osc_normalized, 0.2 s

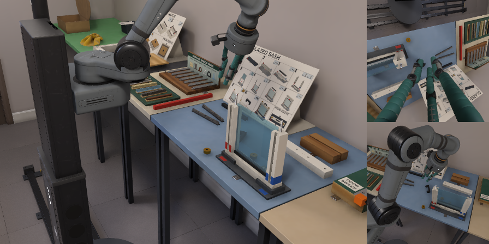R 467 -181 292, 0 39 -92, -51 79 34, 25. Base. Camera -292 -1225 769, 44 78 -45, 87 -49 1

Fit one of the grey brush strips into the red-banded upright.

[0.080, 0.027, -0.045, -0.020, -0.005, 0.015, 0.60, 0.000, 0.000, 0.000]
